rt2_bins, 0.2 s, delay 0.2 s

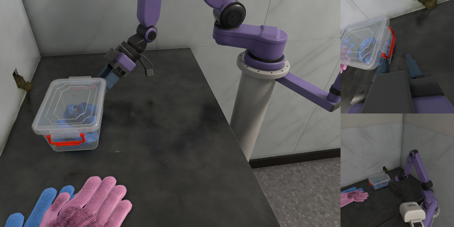R 488 -194 45, 80 2 -61, -16 -96 -25, 50. Camera 680 451 495, -44 -62 -65, -83 56 2

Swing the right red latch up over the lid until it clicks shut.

0 124 121 132 128 128 128 119
